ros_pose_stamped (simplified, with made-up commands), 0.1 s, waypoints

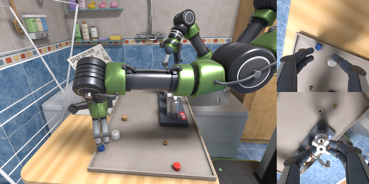R 528 -102 170, -1 0 -100, -70 -72 1, 28, tips 0 -22 145, 12 23 146, -12 22 146. L 774 260 60, 0 0 -100, 30 -95 0, 46, tips 0 32 145, 12 -32 147, -12 -31 146. Base. Camera 606 650 406, 11 -90 -43, -99 -11 -3
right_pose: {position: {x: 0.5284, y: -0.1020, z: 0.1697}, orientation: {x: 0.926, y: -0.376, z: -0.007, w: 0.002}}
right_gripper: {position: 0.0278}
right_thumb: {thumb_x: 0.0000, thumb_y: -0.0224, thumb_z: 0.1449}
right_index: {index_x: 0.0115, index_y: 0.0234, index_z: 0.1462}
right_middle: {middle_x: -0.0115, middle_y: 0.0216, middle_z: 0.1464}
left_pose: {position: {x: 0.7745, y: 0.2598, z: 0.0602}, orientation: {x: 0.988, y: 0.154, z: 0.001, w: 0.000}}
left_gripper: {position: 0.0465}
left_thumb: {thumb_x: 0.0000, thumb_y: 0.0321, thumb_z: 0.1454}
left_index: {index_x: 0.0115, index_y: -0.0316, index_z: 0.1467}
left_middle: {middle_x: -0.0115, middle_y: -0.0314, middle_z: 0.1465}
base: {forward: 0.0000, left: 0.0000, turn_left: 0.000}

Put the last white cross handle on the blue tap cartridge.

right_pose: {position: {x: 0.5282, y: -0.1025, z: 0.1489}, orientation: {x: 0.926, y: -0.376, z: -0.006, w: 0.002}}
right_gripper: {position: 0.0126}
right_thumb: {thumb_x: 0.0000, thumb_y: -0.0069, thumb_z: 0.1397}
right_index: {index_x: 0.0115, index_y: 0.0080, index_z: 0.1412}
right_middle: {middle_x: -0.0115, middle_y: 0.0061, middle_z: 0.1414}
left_pose: {position: {x: 0.7749, y: 0.2592, z: 0.0598}, orientation: {x: 0.988, y: 0.155, z: 0.000, w: 0.000}}
left_gripper: {position: 0.0460}
left_thumb: {thumb_x: 0.0000, thumb_y: 0.0322, thumb_z: 0.1452}
left_index: {index_x: 0.0115, index_y: -0.0322, index_z: 0.1466}
left_middle: {middle_x: -0.0115, middle_y: -0.0322, middle_z: 0.1464}
base: {forward: 0.0002, left: 0.0000, turn_left: 0.000}
